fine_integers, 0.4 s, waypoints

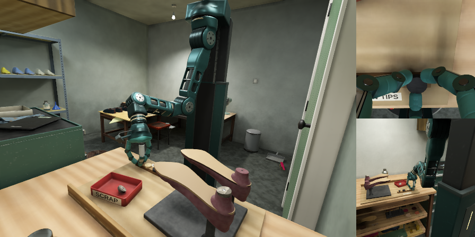R 450 -107 37, 0 0 -100, -66 -75 0, 21, tips 0 -14 152, 14 8 152, -22 13 152. Base. Camera 949 278 373, -89 -40 -24, -42 91 5
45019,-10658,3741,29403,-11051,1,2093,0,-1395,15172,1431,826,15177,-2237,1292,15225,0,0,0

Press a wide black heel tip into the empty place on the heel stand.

45000,-10648,5434,29403,-11057,8,593,0,-226,14569,-185,-25,14257,-410,234,14361,-8,0,-5
